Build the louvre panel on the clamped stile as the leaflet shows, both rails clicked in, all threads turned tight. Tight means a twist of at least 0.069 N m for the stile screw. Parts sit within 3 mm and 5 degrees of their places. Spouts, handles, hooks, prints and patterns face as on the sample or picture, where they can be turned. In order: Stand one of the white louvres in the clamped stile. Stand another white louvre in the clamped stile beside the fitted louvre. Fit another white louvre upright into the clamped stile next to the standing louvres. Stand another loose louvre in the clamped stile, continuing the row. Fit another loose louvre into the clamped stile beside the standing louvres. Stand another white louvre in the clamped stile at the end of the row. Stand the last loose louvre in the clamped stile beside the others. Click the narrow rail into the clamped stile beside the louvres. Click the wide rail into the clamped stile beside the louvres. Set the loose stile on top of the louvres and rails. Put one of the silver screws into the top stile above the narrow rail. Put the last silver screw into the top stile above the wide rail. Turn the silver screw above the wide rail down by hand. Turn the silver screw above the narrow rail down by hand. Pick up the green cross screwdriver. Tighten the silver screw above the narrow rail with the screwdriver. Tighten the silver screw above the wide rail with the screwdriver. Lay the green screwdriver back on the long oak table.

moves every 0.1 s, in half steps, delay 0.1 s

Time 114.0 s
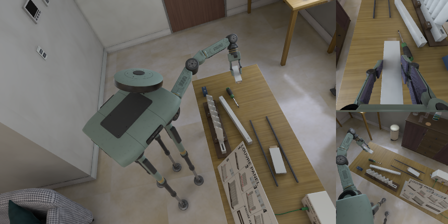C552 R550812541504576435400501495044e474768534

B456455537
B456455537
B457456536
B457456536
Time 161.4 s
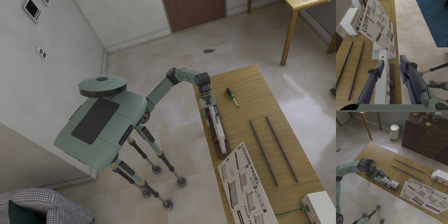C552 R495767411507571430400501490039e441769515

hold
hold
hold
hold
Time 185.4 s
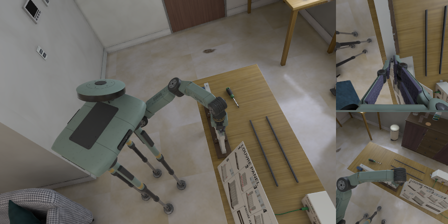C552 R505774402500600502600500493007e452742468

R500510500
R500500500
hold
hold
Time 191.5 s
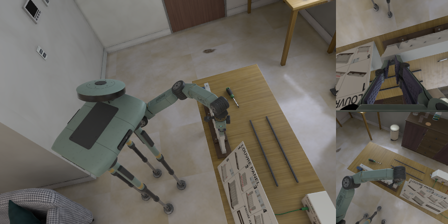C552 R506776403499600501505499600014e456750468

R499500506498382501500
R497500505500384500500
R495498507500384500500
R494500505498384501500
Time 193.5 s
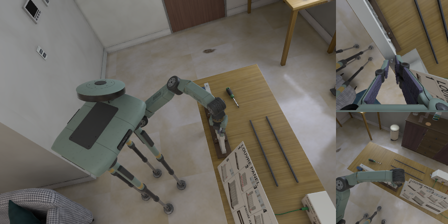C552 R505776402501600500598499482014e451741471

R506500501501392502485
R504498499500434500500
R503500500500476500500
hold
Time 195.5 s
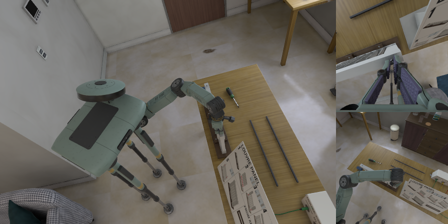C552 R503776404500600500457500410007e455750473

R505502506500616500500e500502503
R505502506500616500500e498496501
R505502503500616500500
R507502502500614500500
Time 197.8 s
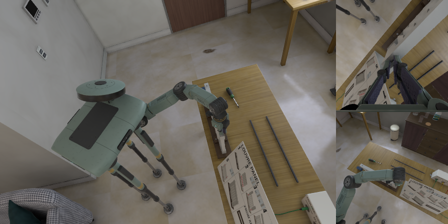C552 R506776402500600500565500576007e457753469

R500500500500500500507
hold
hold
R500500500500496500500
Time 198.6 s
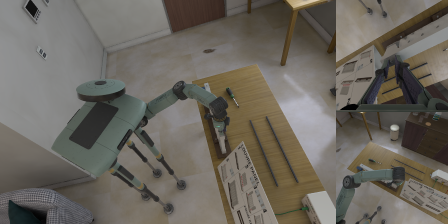C552 R506776403500600500527500596015e457752469

R499500506500386500500
R498500507500384500500
R497500505500382500500
R497500505500384500500
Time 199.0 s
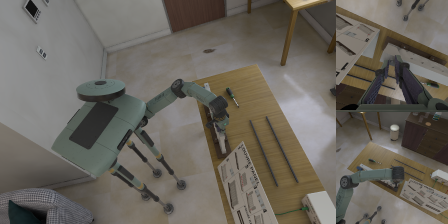C552 R506776405500600501443500582015e455749471

R495500504500386500500
R494500502500386500500
R493500501499386498500
R492500499499386498500
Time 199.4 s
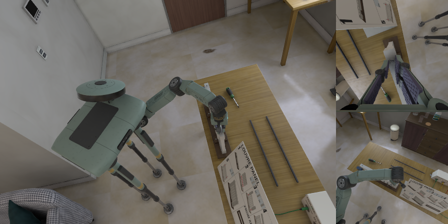C552 R505776405500600501400500507015e453745472

R494500499500384500500
R495498497498382501500
R496498495500386500500e497494497
R496500495500382500500e502502499
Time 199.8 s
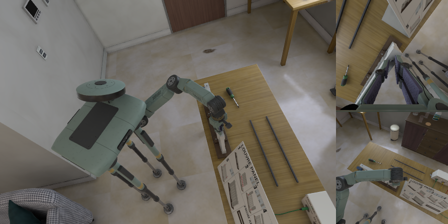C552 R503776405500600500439500420015e450740473

R498502494500386500500
R498500494500384500500e502502496
R499498493500384500500
R502500493500382500500e505506493
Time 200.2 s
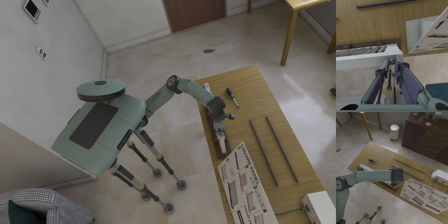C552 R503776404500600500511500401015e450740473

R503500495500382500500
R503502495500384500500e501500494
R505502496500384500500e505506496
R507502497500382500500
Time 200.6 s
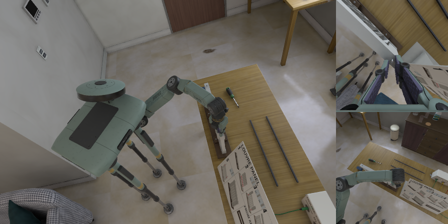C552 R504776402500600500584500446015e451740471

R507502499500384500500
R506500501500388500485
R503500500500424500500
R502500499500470500500
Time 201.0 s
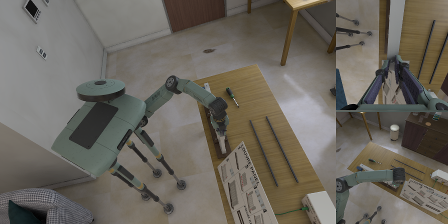C552 R505776402500600500595500530009e449737470

hold
hold
hold
hold
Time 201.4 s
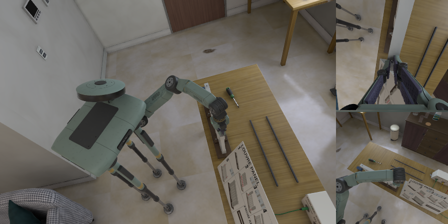C552 R505776402500600500595500532007e449737470

hold
R499500498500548500500
R496500498500598500500
R494500499499614498500
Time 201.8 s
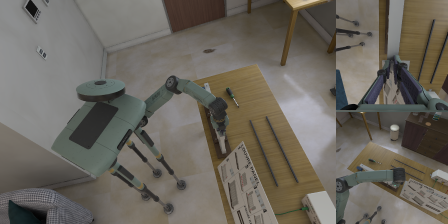C552 R505776402500600500600500508007e450738470

R494500502499618498500
R494500502500616500500e513528507
R495500504501614502500
R497500505500616500500
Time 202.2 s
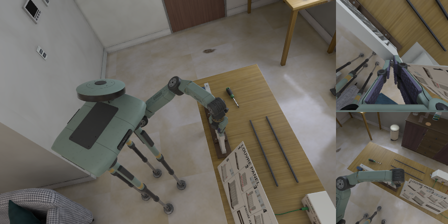C552 R504776403500600500570500428007e452742472

R497500505500618500500
R498500507500616500500
R498500507500616500500
R501500507501616502500
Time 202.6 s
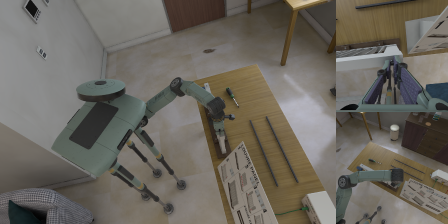C552 R503777404500600500489500401007e454747473

R502500506501618502500
R503500507500618500500
R505500506500616500500e500502500
R504500505502614499500e499496498
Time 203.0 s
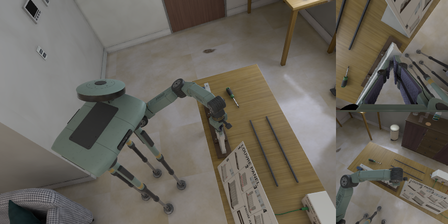C552 R504777405500600499415500447007e455751473

R505500503502614499500
R507500502501616502500
R507500502501616502500e499492493
R507500499500618500500
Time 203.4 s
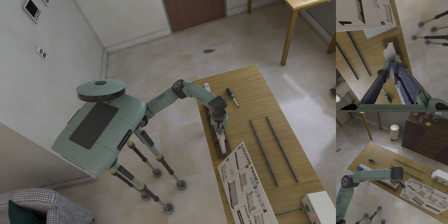C552 R505777405500600500405500530007e456751472

R506500498500616500500
R506498498502618499500
R505498496502618499500e496492495
R502498496500616500500
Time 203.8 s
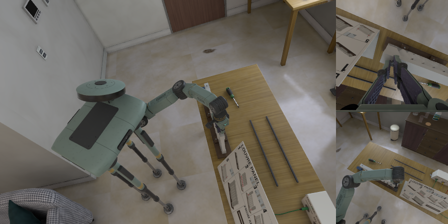C552 R506777404500600500474500596007e456751470

R502498496500616500500
R501498494500616500500
R499498496499610498500
R500498497499568498500
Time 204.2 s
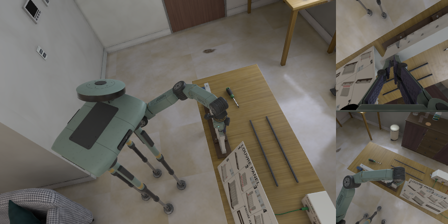C552 R506777403500600500557500582007e457753469

hold
hold
hold
R503498500500500500510
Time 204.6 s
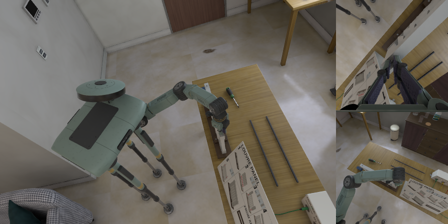C552 R506777403500600500565500576007e457753469

R503498500500500500507
hold
hold
hold
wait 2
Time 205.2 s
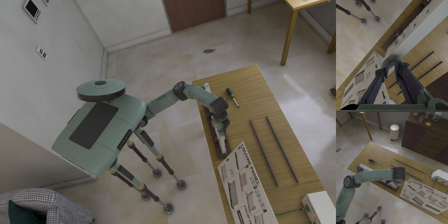C552 R506776403500600500565500576014e457753469

R500502500
hold
R500502500
hold
R500502500
hold
R500500500
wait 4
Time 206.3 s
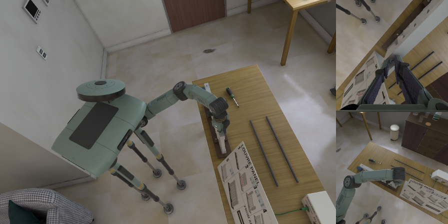C552 R506777403500600500565500576014e457753469

hold
hold
hold
R500496500
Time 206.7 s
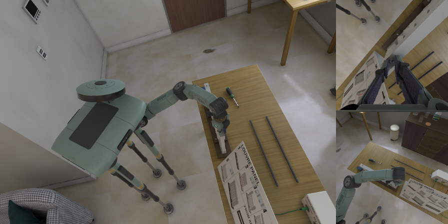C552 R506777403500600500565500576014e457753469

R500492500500492500500
R500494503500450500500
R501500504500406500500
R502502506500388500500
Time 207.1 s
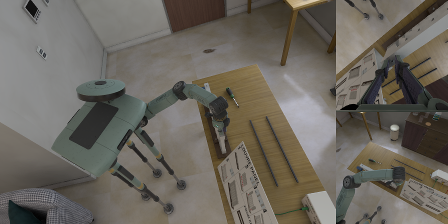C552 R506776403500600500542500591014e457752469

R501500507500386500500
R499498506500382500500
R497500505500384500500
R497500505500384500500
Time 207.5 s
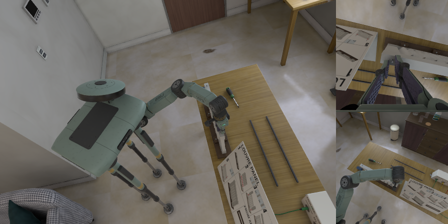C552 R506776404500600500457500590014e455749470

R497500505500384500500
R495500504500386500500
R494500502500382500500
R493500501500382500500
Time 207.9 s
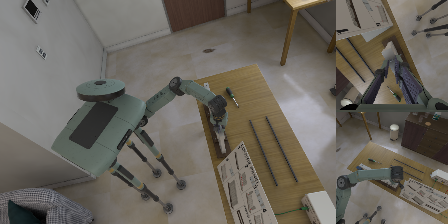C552 R505776405500600500403500525014e453745472

R493500501500384500500
R493500498500384500500
R495500497500386500500e493486501
R496500495500386500500e500500500
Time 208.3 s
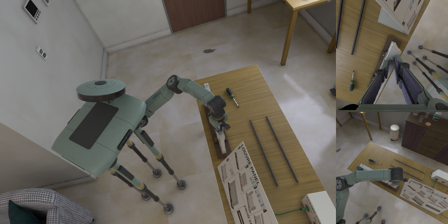C552 R504776405500600500420500440014e450740473

R498500494500386500500
R498500494500382500500e502504496
R499498493500382500500
R501502494500384500500e505504496
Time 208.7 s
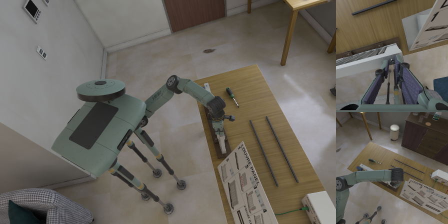C552 R503776404500600500495500400014e450740473

R501500494500386500500e505504496
R503502495500386500500e502502496
R506502495500384500500e502504493
R506502495500382500500e498496494
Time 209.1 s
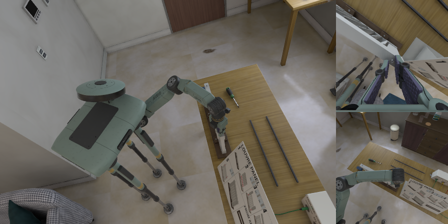C552 R504776403500600500580500440014e451741471

R506502498500382500500e492486493
R504500499502382499500
R504500499500394500485
R504500499500432500500
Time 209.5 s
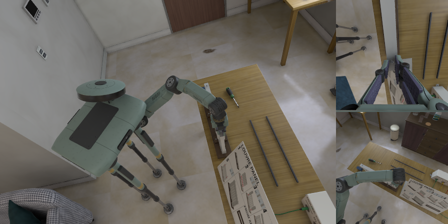C552 R505776402500600500597500523014e449737470

R503500500500478500500
hold
hold
hold
